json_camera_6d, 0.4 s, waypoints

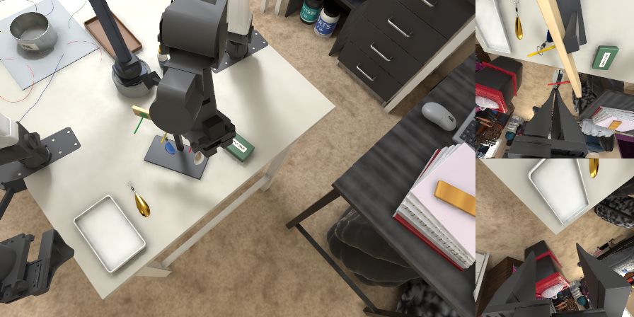R -337 180 552, 29 57 76, 92 -38 -7, 75. L -81 -26 597, 6 68 73, 79 -48 38, 4. Camera 731, 7 -36 -93
{"right": {"position": [-0.337, 0.180, 0.552], "rotation": [-0.246, -0.727, 0.641, 0.923, -0.377, -0.072], "gripper": 0.075}, "left": {"position": [-0.081, -0.026, 0.597], "rotation": [-0.614, -0.548, 0.567, 0.786, -0.485, 0.383], "gripper": 0.004}}

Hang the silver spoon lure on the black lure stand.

{"right": {"position": [-0.337, 0.180, 0.552], "rotation": [-0.246, -0.727, 0.641, 0.924, -0.377, -0.072], "gripper": 0.075}, "left": {"position": [-0.077, -0.026, 0.603], "rotation": [-0.738, -0.430, 0.520, 0.660, -0.622, 0.422], "gripper": 0.000}}
